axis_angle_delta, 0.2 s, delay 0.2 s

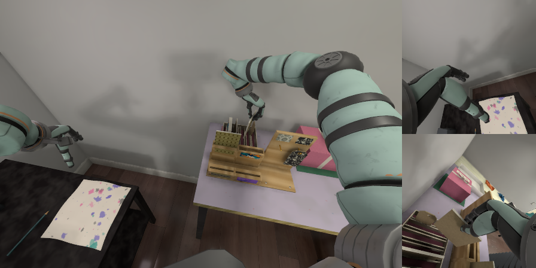R 540 -400 185, -3 -7 -100, -72 -69 7, 0, tips 13 33 105, 18 46 105, 4 45 106. L 515 223 213, 0 0 -100, -100 0 0, 81, tips 13 10 103, 18 -89 104, 3 -89 105. Base. Camera 147 -27 578, 65 -25 -72, -31 -95 4

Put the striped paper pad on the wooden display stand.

right position: -5.9 2.2 2.8; rotation: -0.06 -0.03 -1.00 16.9; thumb: 0.1 1.2 -0.4; index: -0.1 -0.7 -0.3; middle: 0.0 -0.5 -0.2
left position: 0.0 0.0 0.0; rotation: 0.74 -0.67 -0.06 0.1
